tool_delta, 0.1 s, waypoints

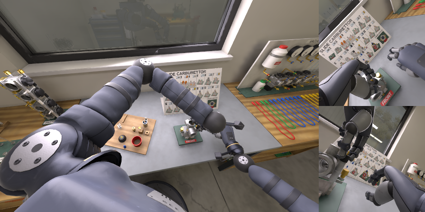R 317 558 331, -16 70 70, 5 -70 71, 23, tips 15 28 124, 24 66 125, 6 66 126, -10 40 66, -21 39 60. L 214 501 302, 0 100 0, -14 0 -99, 22, tips 15 -28 124, 23 -65 126, 6 -65 125, -10 -40 63, -22 -39 58. Base. Head 32 48. Camera 631, 0 74 67, 100 0 0

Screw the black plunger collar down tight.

R500499501500500500501t499500500i500501500m499500500r500500500l500500500 L500500500500500487489t500495500i500505500m500504500r500500502l501500502 B500500500 E497500
